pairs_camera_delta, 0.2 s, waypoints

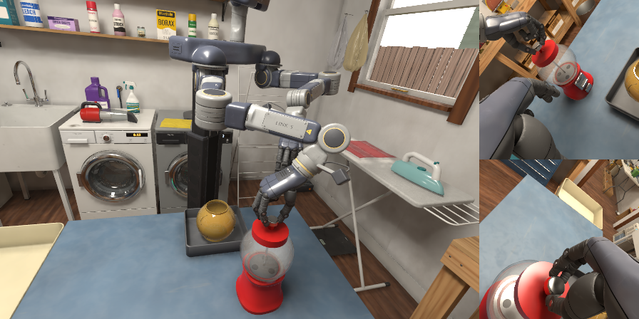R 81 146 590, -9 90 43, -99 -2 -17, 21, tips 14 28 124, 25 64 126, 6 64 125, -11 43 56, -22 42 51. L 142 22 815, -9 90 43, 24 -40 89, 96, tips 15 13 123, 24 -106 124, 6 -106 125, -10 -40 66, -21 -39 60. Base. Camera 1468, 9 -90 -43

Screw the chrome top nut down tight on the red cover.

R: position x=+0 y=+1 z=-1 rotation rx=+0.5 ry=-0.7 rz=-0.2 grip=-14 thumb thumb_x=+7 thumb_y=+18 thumb_z=-6 index index_x=-2 index_y=-9 index_z=-3 middle middle_x=+0 middle_y=-7 middle_z=-3 ring ring_x=+0 ring_y=+0 ring_z=+0 little little_x=+0 little_y=+0 little_z=+0 | L: position x=+0 y=+1 z=-1 rotation rx=-0.1 ry=-0.2 rz=-0.1 thumb thumb_x=+0 thumb_y=+0 thumb_z=+0 index index_x=+0 index_y=-1 index_z=+0 middle middle_x=+0 middle_y=-1 middle_z=+0 ring ring_x=+0 ring_y=+0 ring_z=+0 little little_x=+0 little_y=+0 little_z=-1
